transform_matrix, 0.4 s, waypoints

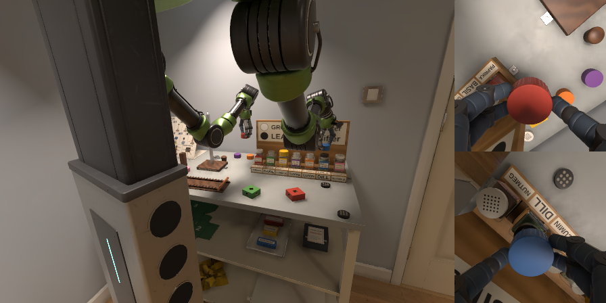R 765 -147 161, 0 0 -100, -92 40 0, 40, tips 0 -29 146, 12 28 147, -12 28 147. L 680 260 196, -2 -1 -100, 52 85 -2, 40, tips 0 29 145, 12 -28 147, -12 -27 147. Base. Camera -277 -403 478, 73 61 -31, 63 -78 -6
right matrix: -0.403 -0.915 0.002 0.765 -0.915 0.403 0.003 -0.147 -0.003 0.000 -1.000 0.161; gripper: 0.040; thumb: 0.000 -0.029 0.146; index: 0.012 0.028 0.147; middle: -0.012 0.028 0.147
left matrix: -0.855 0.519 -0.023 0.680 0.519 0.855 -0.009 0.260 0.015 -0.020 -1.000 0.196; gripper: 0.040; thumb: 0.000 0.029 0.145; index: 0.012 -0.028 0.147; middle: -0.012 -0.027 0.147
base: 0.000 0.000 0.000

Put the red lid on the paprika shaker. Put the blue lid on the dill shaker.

right matrix: -0.412 -0.911 0.001 0.768 -0.911 0.412 0.000 -0.152 0.000 -0.001 -1.000 0.162; gripper: 0.025; thumb: 0.000 -0.024 0.145; index: 0.012 0.024 0.146; middle: -0.012 0.024 0.146
left matrix: -0.833 0.553 -0.014 0.680 0.553 0.833 -0.003 0.179 0.010 -0.010 -1.000 0.167; gripper: 0.025; thumb: 0.000 0.023 0.144; index: 0.012 -0.023 0.146; middle: -0.012 -0.022 0.146
